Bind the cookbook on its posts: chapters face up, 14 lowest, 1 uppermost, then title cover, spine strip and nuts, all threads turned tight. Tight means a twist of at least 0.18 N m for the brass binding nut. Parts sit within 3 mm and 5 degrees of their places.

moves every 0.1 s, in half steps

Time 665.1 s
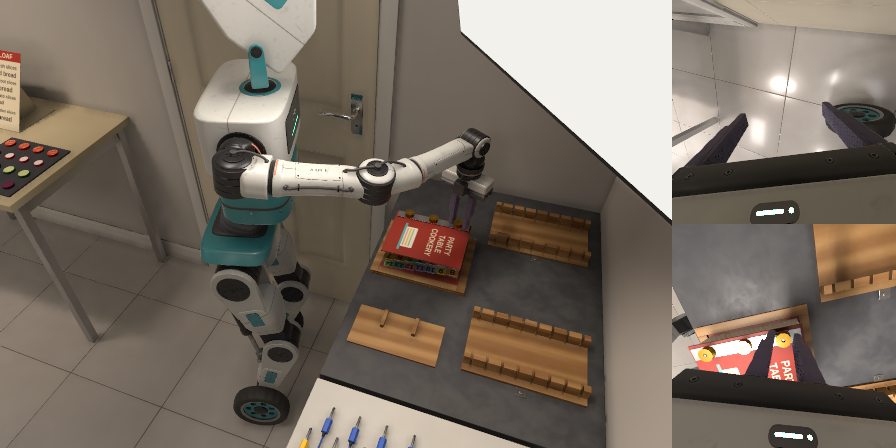C541 R585737516500600500583500444031e522668476 L396868619466594502594534496128e427729620

R500500500500382500500
R498500501500382500500
R500500500500382500500
R500498500500382500500
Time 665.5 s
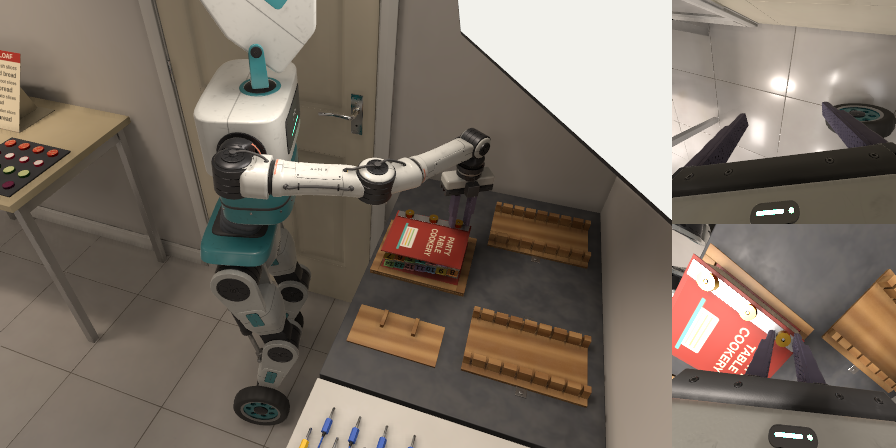C541 R585737517500600500598500519031e522668476 L396868619466594502594534496128e427729620

R500500500500382500500
R500500500500382500500
R500500500500382500500
R500500500500382500500
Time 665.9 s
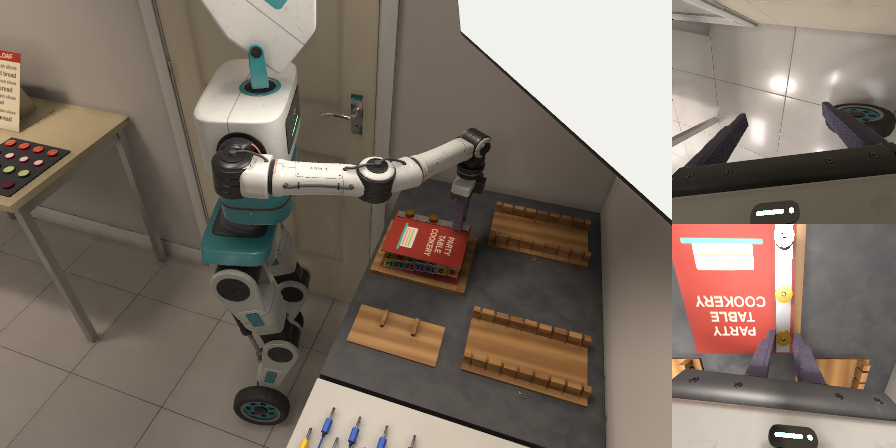C541 R585736517500600501537500593031e522667476 L396868619466594502594534496128e427729620

R500500500500382500500
R500500500500390500469
R500500500499430498500
R500500500499472498500
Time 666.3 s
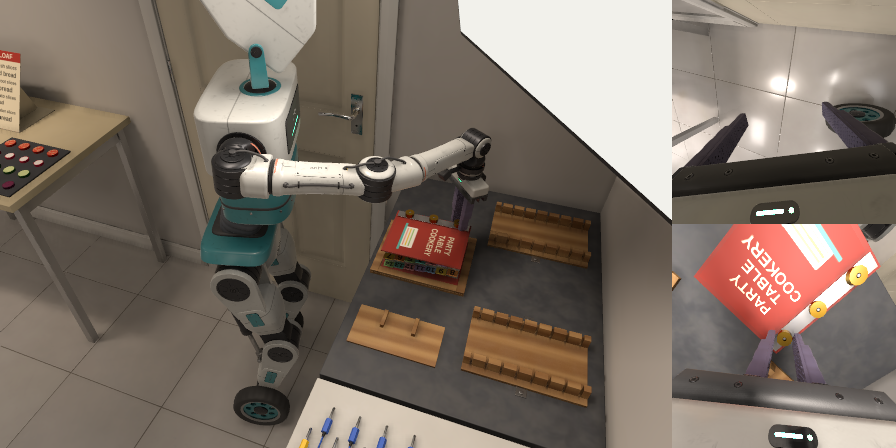C541 R585737517500600500464500593031e522667476 L396868619466594502594534496128e427729620

R500500500
hold
hold
hold
hold
